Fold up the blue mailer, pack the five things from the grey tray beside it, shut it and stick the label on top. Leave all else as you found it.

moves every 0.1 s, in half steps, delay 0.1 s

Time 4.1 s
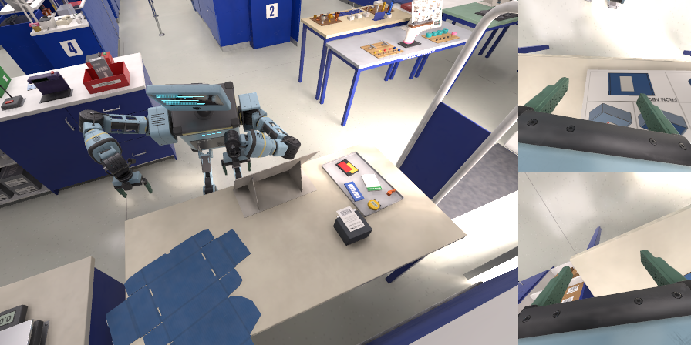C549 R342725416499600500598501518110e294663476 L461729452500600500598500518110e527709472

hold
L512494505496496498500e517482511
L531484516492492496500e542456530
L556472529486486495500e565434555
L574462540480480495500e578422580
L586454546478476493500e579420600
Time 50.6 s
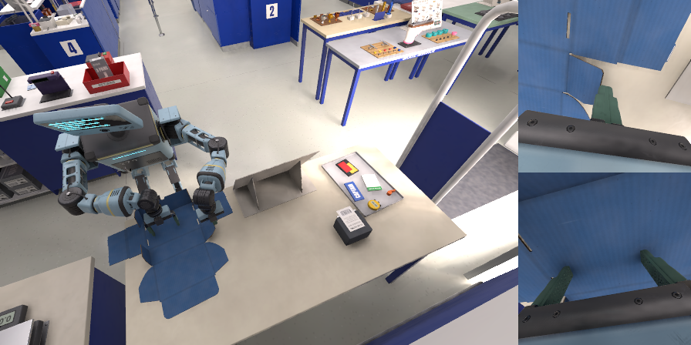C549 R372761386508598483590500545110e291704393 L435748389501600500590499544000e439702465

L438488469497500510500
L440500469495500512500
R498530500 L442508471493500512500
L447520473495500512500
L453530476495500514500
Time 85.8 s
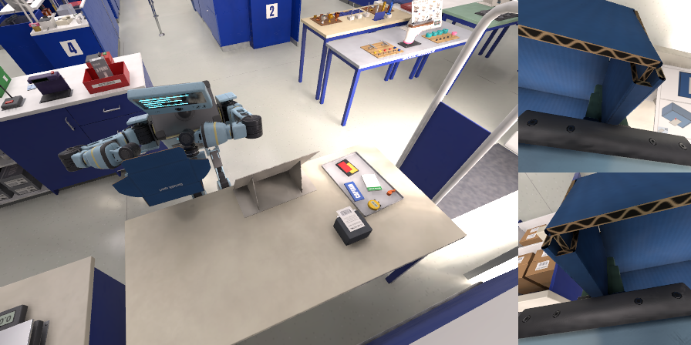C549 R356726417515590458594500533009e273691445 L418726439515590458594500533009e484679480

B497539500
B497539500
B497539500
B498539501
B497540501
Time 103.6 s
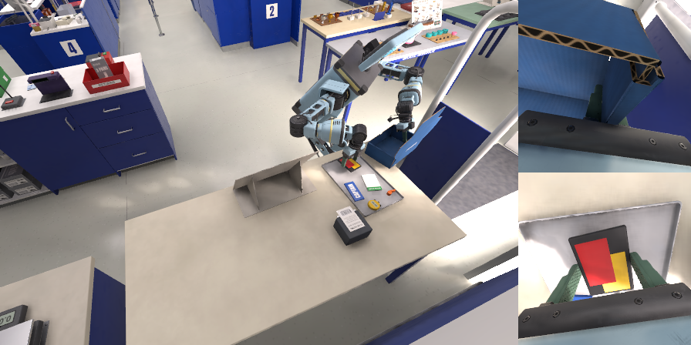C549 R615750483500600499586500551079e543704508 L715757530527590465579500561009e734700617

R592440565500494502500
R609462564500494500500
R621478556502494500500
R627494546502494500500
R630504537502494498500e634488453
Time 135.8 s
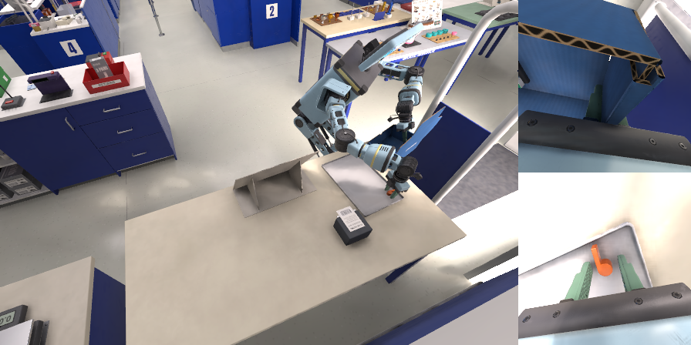C549 R656761433500600500522500402042e599710484 L715757530526590465579500561009e734699617

R500498500500500500495
hold
R500500500500500500495
hold
R500500500500500500495
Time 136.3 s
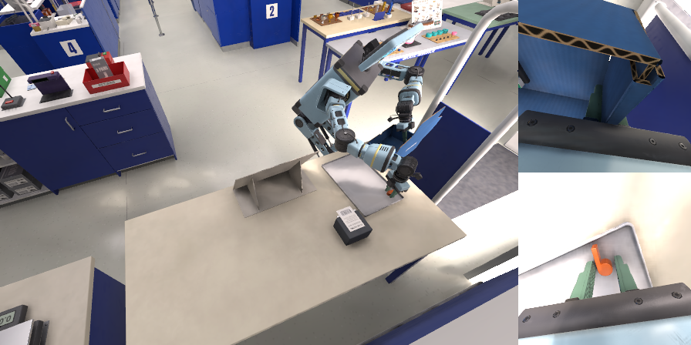C549 R656761433500600500522500402032e599710484 L715756530526590465579500561009e734699617

hold
R500500500500500500495
hold
R500500500500500500495
hold
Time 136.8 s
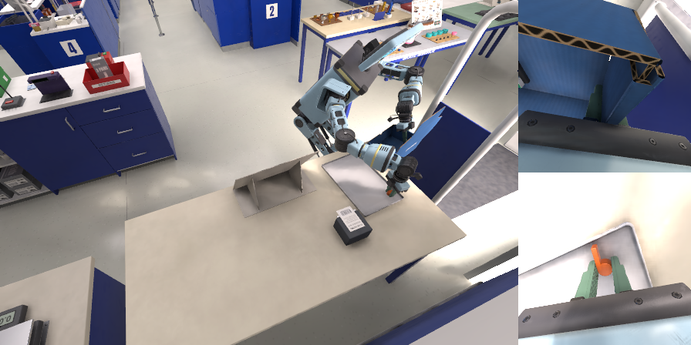C549 R656761433500600500522500402022e599710484 L715756530526590465579500561009e734699617

hold
hold
R498476502
R492450504
R475424515500496500500
R455414528500494500500
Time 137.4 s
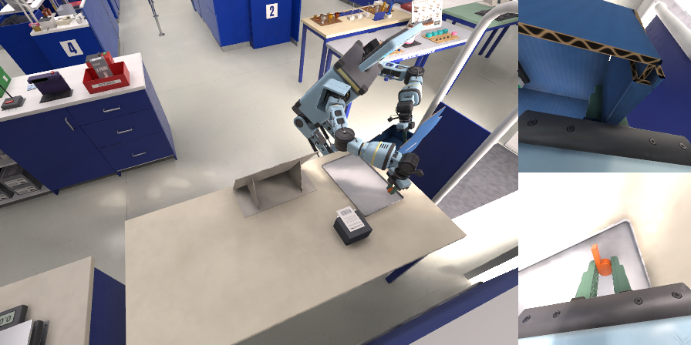C549 R655754434500600500522500402021e598709484 L715757530526590465579500561009e734699617

R428430546500492500500
R411454563500492500500
R414470581502490500500
R433476598502486502500
R472482612502484502500
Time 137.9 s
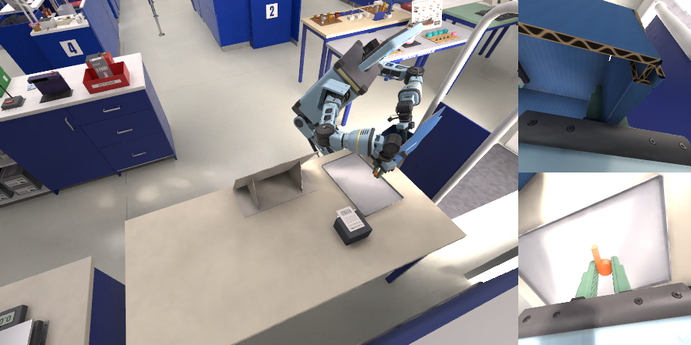C549 R635739450500600499530499405021e575704488 L715756530526590465579500561009e734699617

R506484622502482502500
R526486623502480502500
R536488622502480500500
R552494615502482500500
R568498609502484500500e561498473
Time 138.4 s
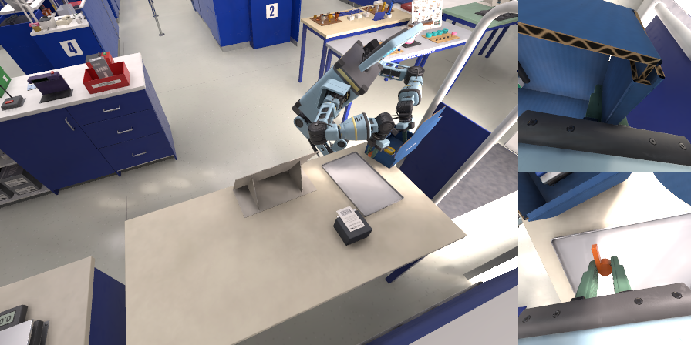C549 R639735482500600499546499411021e566703492 L715756530526590466579500561009e734699617

R581502598502484500500e580496468
R587506592502486500500
R585508586502488500500
R578506578502488500500
R559504559502490498500
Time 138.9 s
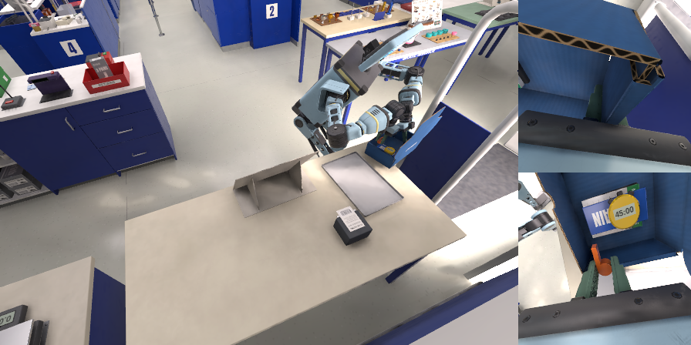C549 R661736508499600500558500418021e588703485 L715756530526590466579500561009e734700617

R540502540500494498500
R519500521
R506500508
hold
hold
R500522498
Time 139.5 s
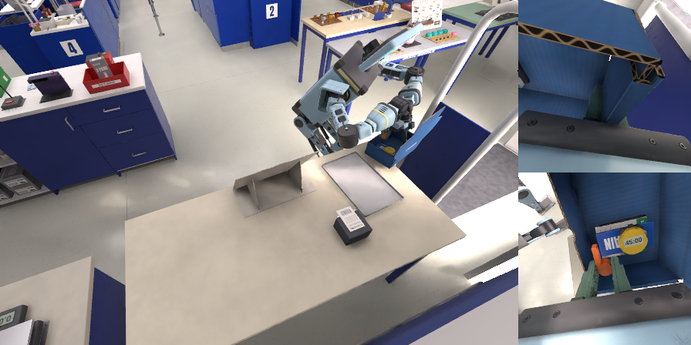C549 R668736515500600500561500421021e602704484 L715756530526590465579500561009e734700617

R500546498
R500564498e486518501
R502572498
R500560500
R500542500502500500500
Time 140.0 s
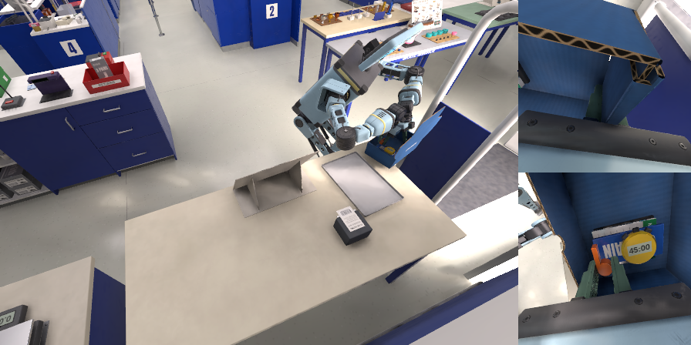C549 R668749515500600500561500421021e600708484 L715756530527590465579500561009e734699617

R500520500
R500506500500500500515
R500502500500500500509
hold
hold
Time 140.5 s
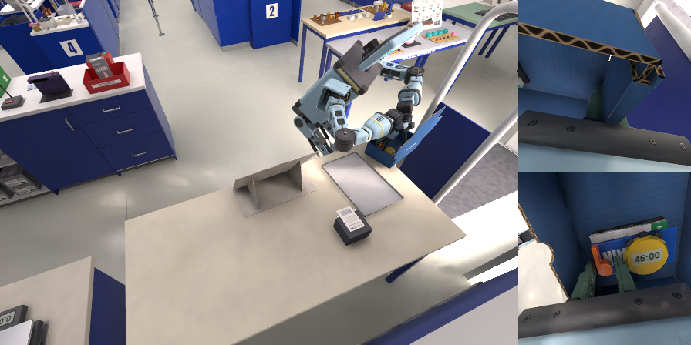C549 R668755515500600500561501421030e599710484 L715757530526590466579500561009e734699617

R500496500
R500474500
R498448500
R496420500
R494406496498496500505
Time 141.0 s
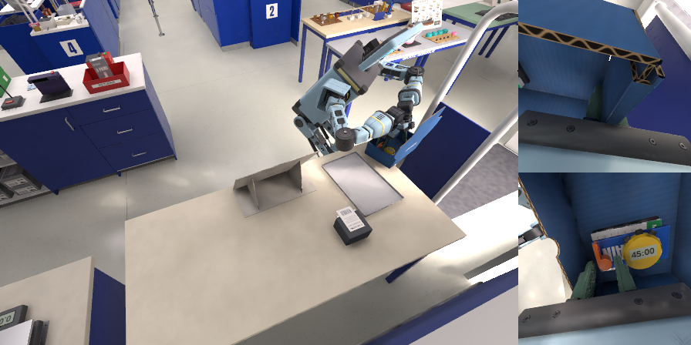C549 R668749515500600501561501421030e599708484 L715756530526590465579500561009e734699617

R489428487492474502500
R487462479488450503500e492472500
R487484475484436503497e480468501
R487490475482432503500
R487494475482432503500
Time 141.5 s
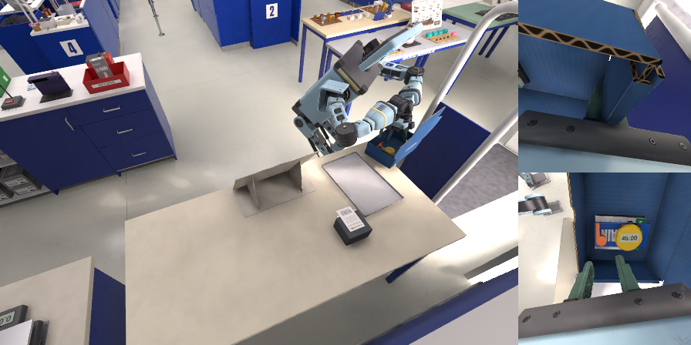C549 R665733511500600492583496444033e598700484 L715757530526590465579500561009e734699617

R486498471484432503500
R484500471484430503500
R484500471482430503500
R487500473482430503500
R489500475484430503500
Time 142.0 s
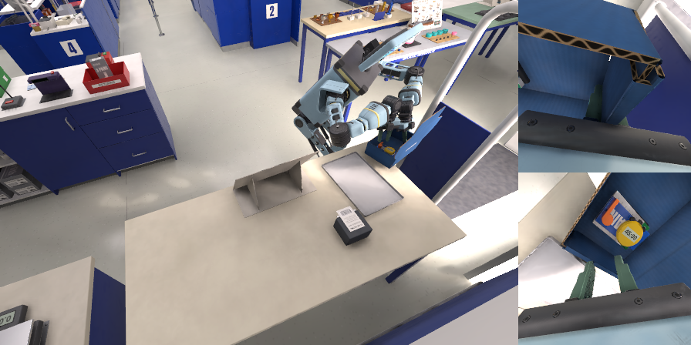C549 R661733503508597478600493507032e590701485 L715756530526590465579500561009e734699617

R491504476484432503500
R493510478482436503500
R497522480482458497500
R499532482486484493500
R499524490492496494500
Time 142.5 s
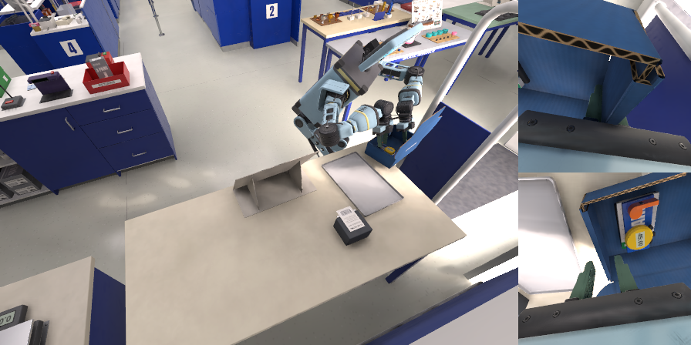C549 R659735497522593470580500560032e577703487 L715756530526590465579500561009e734699617

hold
hold
R500500500
R500502498
R502518496498500498500
R506534494
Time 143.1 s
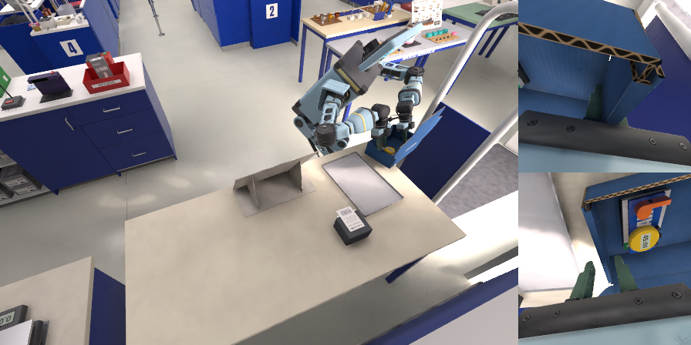C549 R659739495525591467579501561032e575704488 L715756530526590465579500561009e734699617

R508544492498500496500
R509550489496500496500e496506502
R509550487e498502500
R511548485e506508500
R511542485
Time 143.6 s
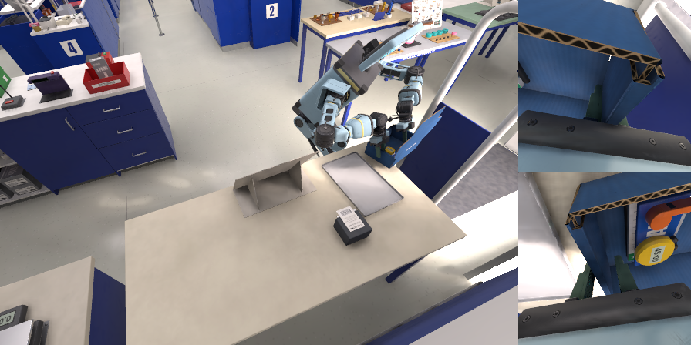C549 R662752492527590465579501561032e574706489 L715757530526590465579500561009e734699617

R509534487
R506520494
R502506498
hold
R500502500500500500468
hold
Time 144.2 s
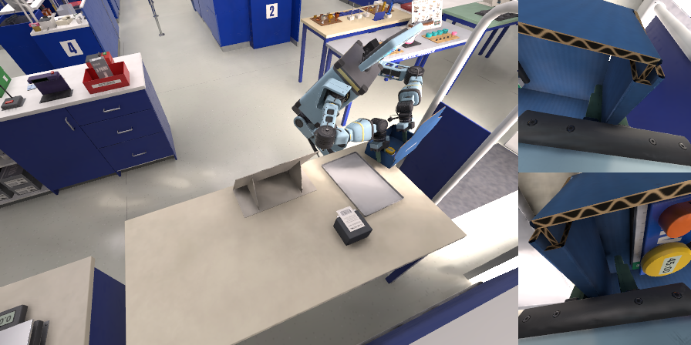C549 R663757490527590465579501561032e575708488 L715757530526590466579500561009e734699617

hold
hold
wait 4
R502502502
R500498500 L498496498496502498500
R500486500 L498484498
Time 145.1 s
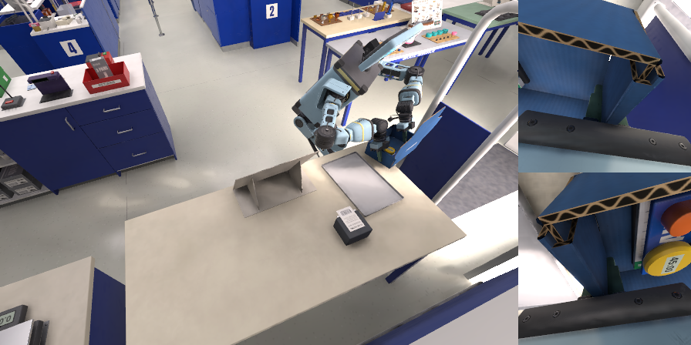C549 R663757489526590465579501561009e575708488 L715757530526590466579500561009e734699617

R500468500 L498466498
R500446506 L500444504
R501428512 L501428512498500500500
R507422522500494502500 L498422532498494500500
R514426533500486502500 L495424554498488500500
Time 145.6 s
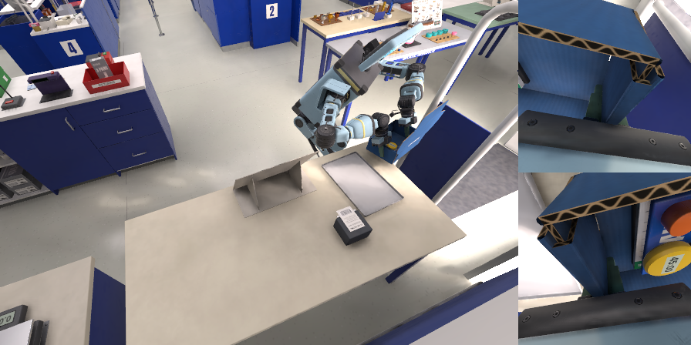C549 R663747490527589464579500561009e575706488 L715746531527590465579500561009e735693618

R520436545502480502500 L494434576498482500500
R525446553502476502500 L491444593498476500500
R527456559500474502500e546478490 L489452599498476500500
R525464557500476502500 L489460593498478500500
R520474545500482502500 L492472575498482500500
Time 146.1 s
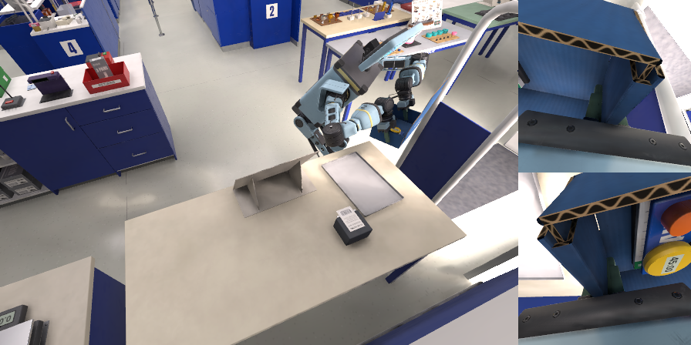C549 R669730503534589470567500574009e585701486 L712729552533589470567500575009e740682629

R514484531502486504500 L495480552500488502500
R507492516 L497488526
hold
hold
L500498500
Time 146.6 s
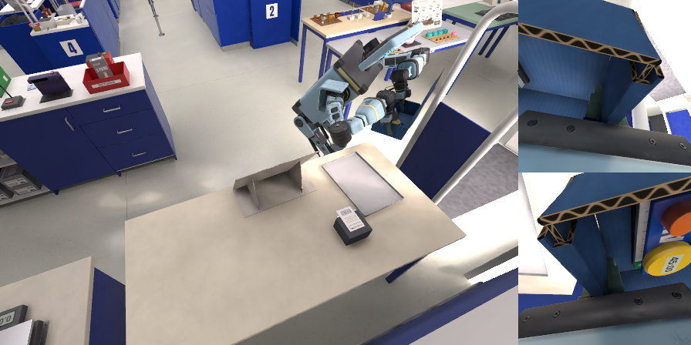C549 R672725511536590474559500581009e591699485 L710724564536590475559500581009e742678635

B499500499
B496497493
B491493481
L496498498498500498500 B485488467
B478484454
B472481443
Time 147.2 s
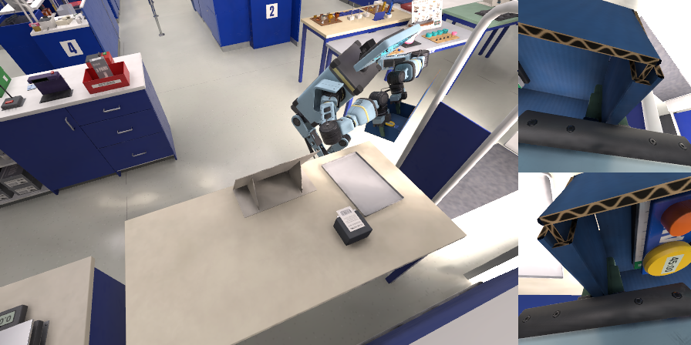C549 R658725507534590472564500576009e579699486 L699725557534590472565500576009e737678628

L498496502 B468479435
B465477430
B464476427
B464476426
B465477428
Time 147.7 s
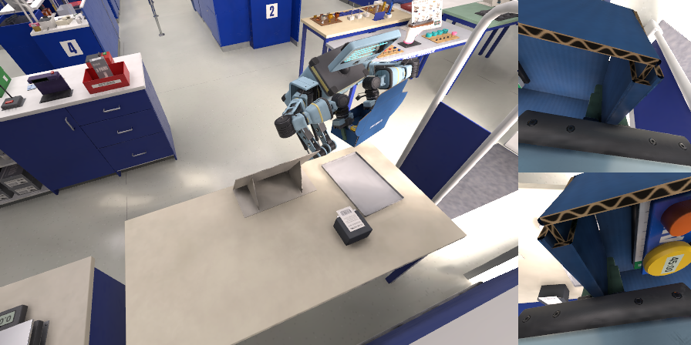C549 R603726503526590464582499557009e523699502 L655724541526590465582499557009e712678600

B467478433
B471481441
B476484451
B483487463
B489492476
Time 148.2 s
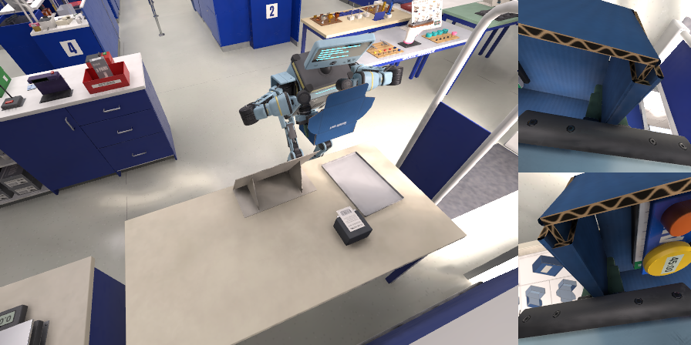C549 R555725511517590459593499538009e475699530 L615724537517590459593499538009e681678581

B495497490
B499499498
B501498501
B501497501
R494502498500500502500 B500495500
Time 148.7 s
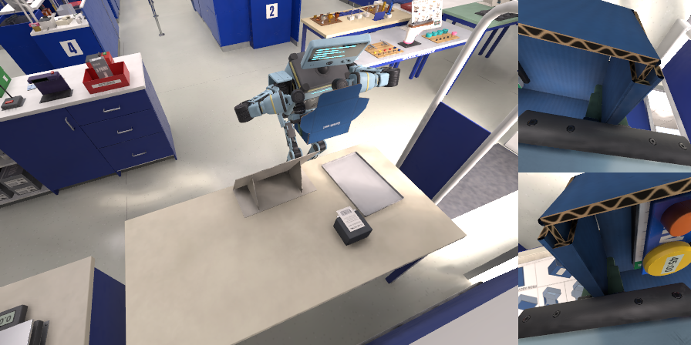C549 R550725512516590459594499535009e467699536 L610724536516590459594499535009e675678578

B500494499
B500493500
B501491500
B501490500
B501489500
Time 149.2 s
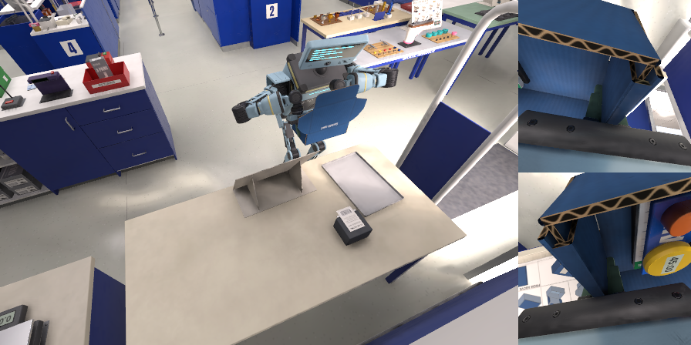C549 R546725511516589458594499535009e464699534 L607724535516590459594499535009e672678576

B501488500
B501486500
B501485500
B501484500
B501483500
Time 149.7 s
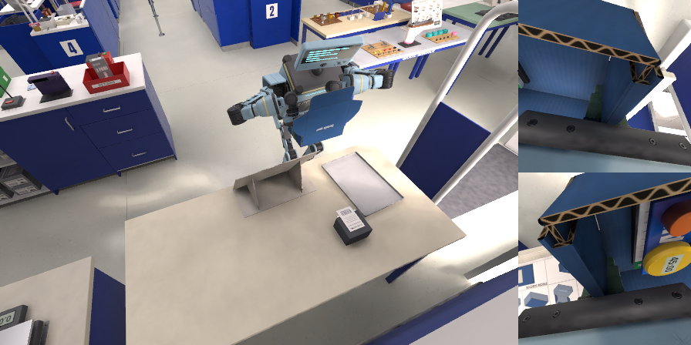C549 R539725507516590458594499535009e458699531 L600724531516590459594499535009e666678573

B501482500
B502480500
B502479500
B502478500
B502477500
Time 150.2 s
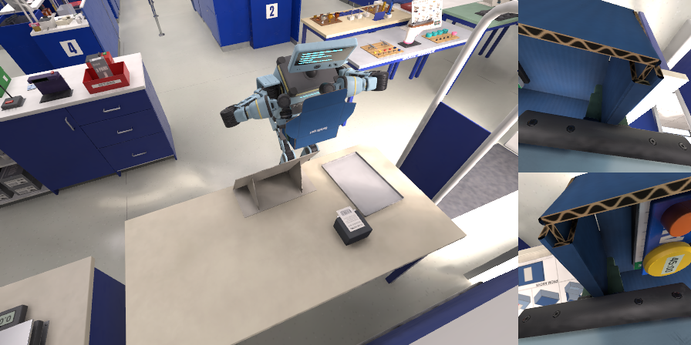C549 R530726502516590459594499535009e449699526 L591724526516590459594499535009e657678568

B502476500
B502475500
B502474500
B502472500
B502471500
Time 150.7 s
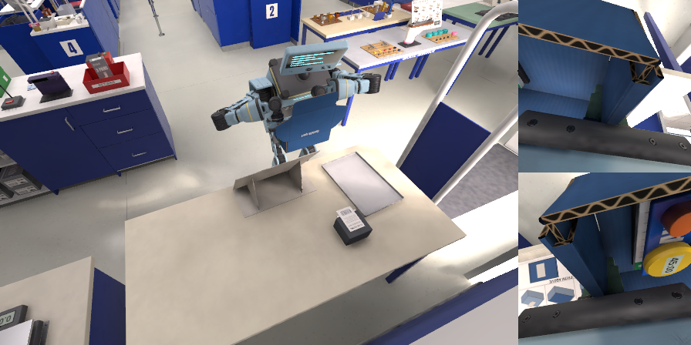C549 R518726496516590459594499535009e437699520 L579724520516589458594499535009e645678562

B502471500
B502470500
B503469500
B503468500
B503467500
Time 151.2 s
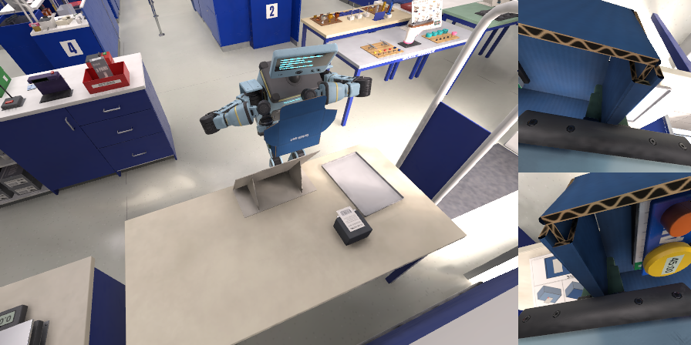C549 R503725489516590459594499535009e422699513 L564724513516589458594499535009e630678555

B503466500
B502466500
B502465500
B503464500
B503464500
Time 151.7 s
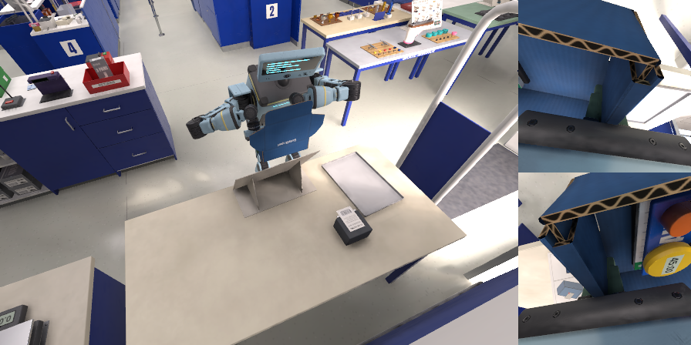C549 R486725480516590459594499535009e406699504 L547724504516589458594499535009e614678546

B503463500
B503462500
B503462500
B503462500
B503461500
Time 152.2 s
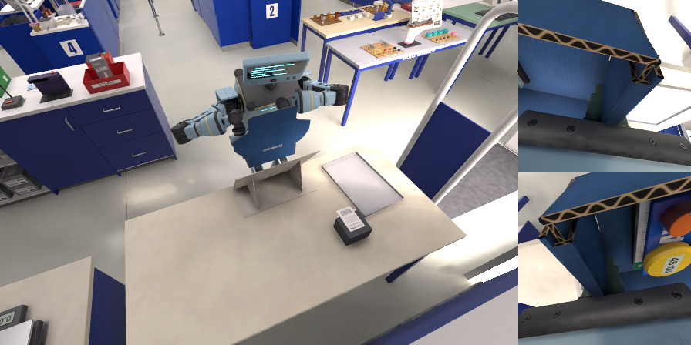C549 R468726471516590459594499535009e388699495 L529724495516589458594499535009e596678537

B503460500
B504460500
B504460500
B503459501
B503459501
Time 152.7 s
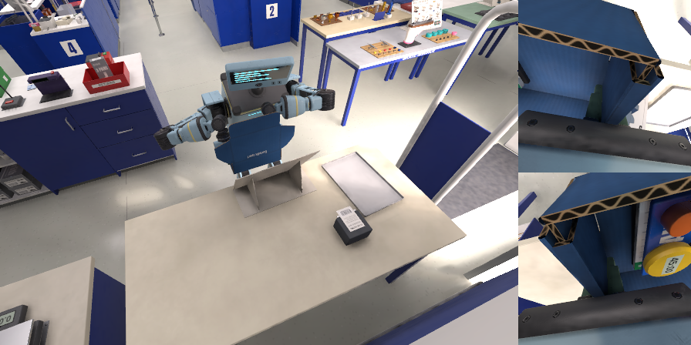C549 R449726461516590459594499535009e368699485 L509724485516589458594499535009e576678527

B503459500
B503459499
B503459500
B503459500
B504458500
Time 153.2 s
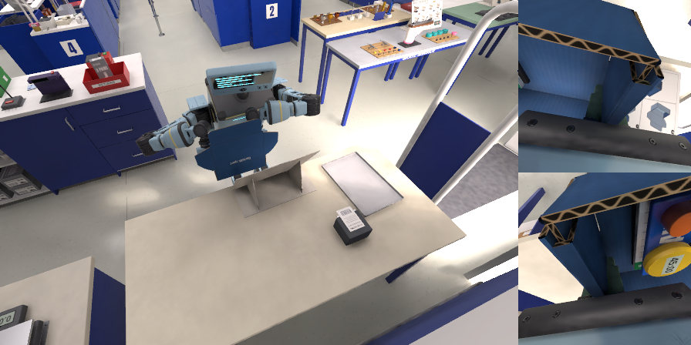C549 R429726451516590459594499535009e348699475 L489724474516589458594499535009e556678517

B504458500
B503459500
B503459500
B503459500
B503459500
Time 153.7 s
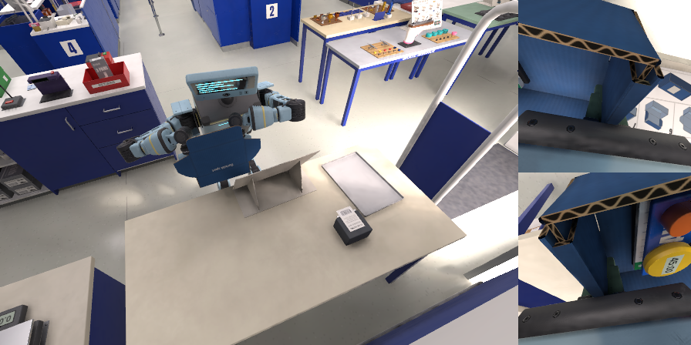C549 R408725440516590459594499535009e328699464 L469724464516589458594499535009e536678506

B503459500
B504460500
B504460500
B503460500
B503461501
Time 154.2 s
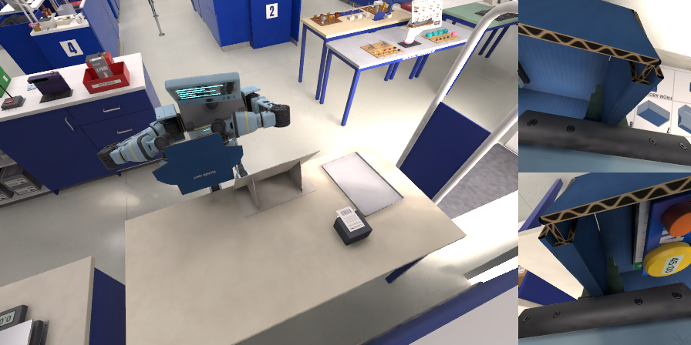C549 R389726430516590459594499535009e308699454 L449724454516589458594499535009e516678496

B503461500
B503462500
B503462500
B503463500
B503463500
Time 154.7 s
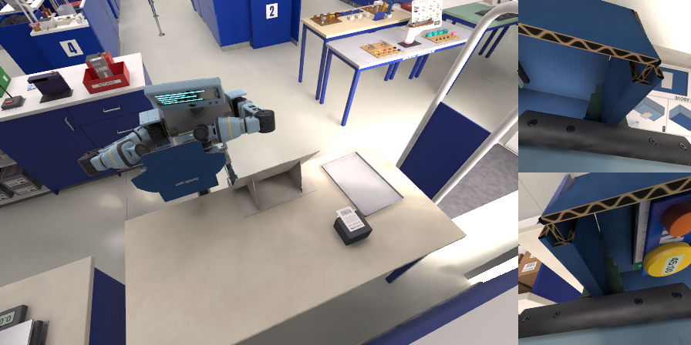C549 R370726420516590459594499535009e290699444 L431724444516589458594499535009e498678487

B503464500
B503464500
B503465500
B502466500
B502467500
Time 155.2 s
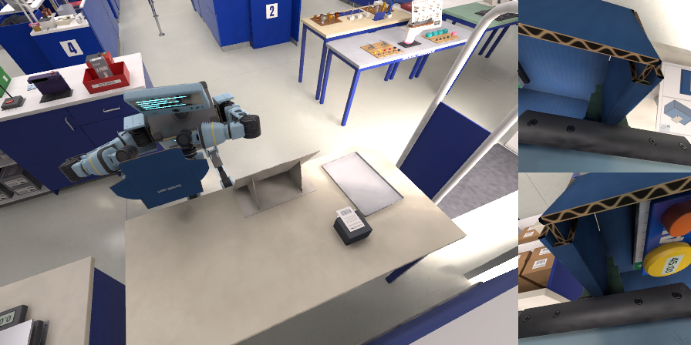C549 R352726411516590459594499535009e272699435 L413724435516589458594499535009e480678477

B503468500
B503469500
B502469500
B502470500
B502471500
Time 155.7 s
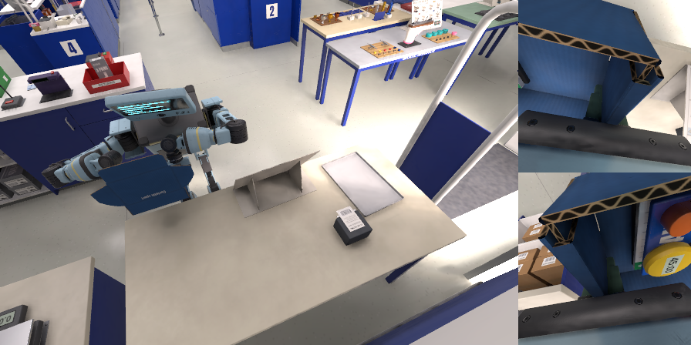C549 R337726403516590459594499535009e256699427 L398724427516589458594499535009e464678470

B503472500
B503473500
B502474500
B501475500
B502477500
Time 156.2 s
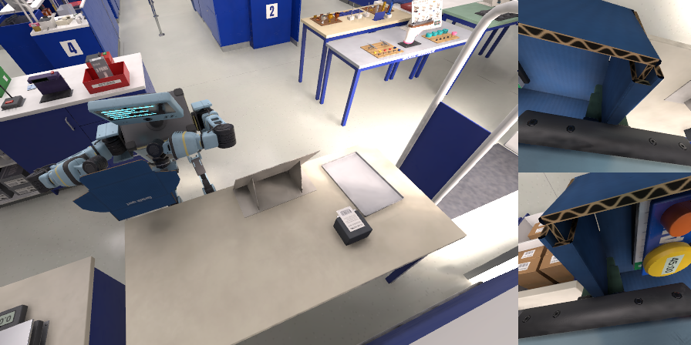C549 R324726396516590459594499535009e243699420 L384724420516589458594499535009e451678462

B502478500
B502479500
B502479501
B501481500
B501482500
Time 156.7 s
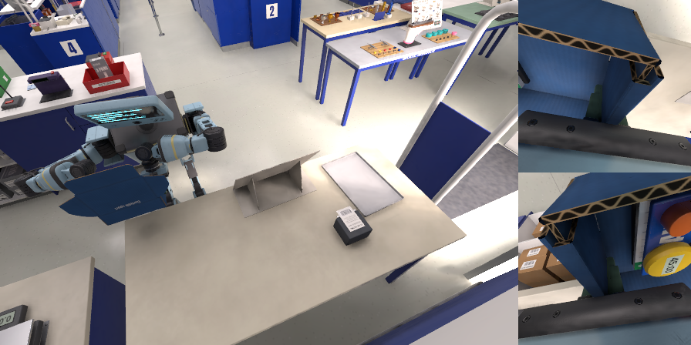C549 R313726391516590459594499535009e232699414 L374724415516589458594499535009e440678457

B501483500
B501485500
B501486500
B501487500
B501488500
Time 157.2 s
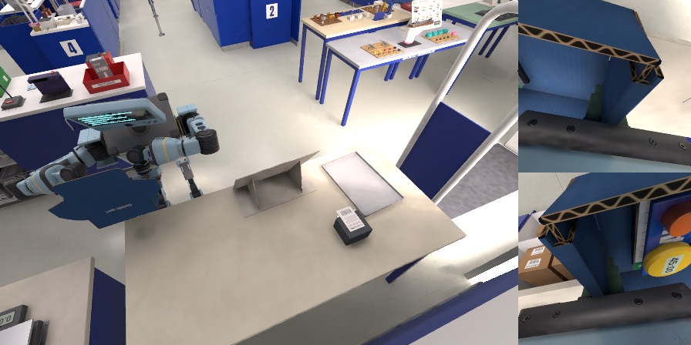C549 R306726387516590459594499535009e224699411 L366724411516589458594499535009e432678453

B501490500
B501491500
B501492500
B501494500
B500495500
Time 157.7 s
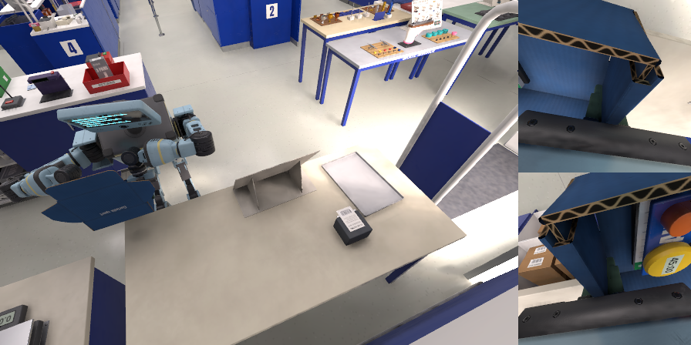C549 R301726385516590459594499535009e219699408 L362724409516589458594499535009e427678450

B500496500
hold
hold
hold
hold
